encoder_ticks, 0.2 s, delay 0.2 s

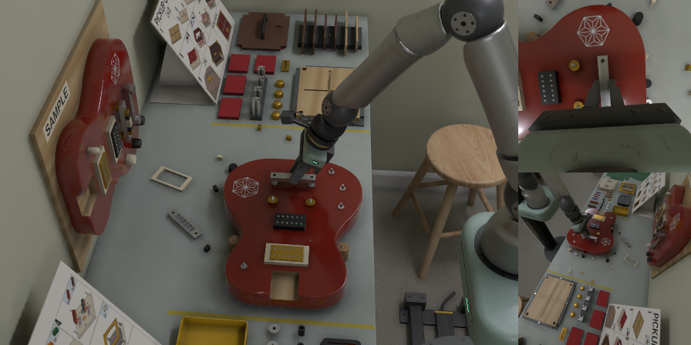R joints 33 26 7 123 38 12 -63, 505 -184 91, 41 0 -91, 1 -100 0, 17. Torso joints 506. Base. Camera 458 931 1207, 8 -70 -70, -100 -10 -2
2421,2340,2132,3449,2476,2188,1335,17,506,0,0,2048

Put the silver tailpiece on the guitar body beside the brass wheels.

2447,2364,2163,3452,2488,2160,1313,0,506,0,0,2048
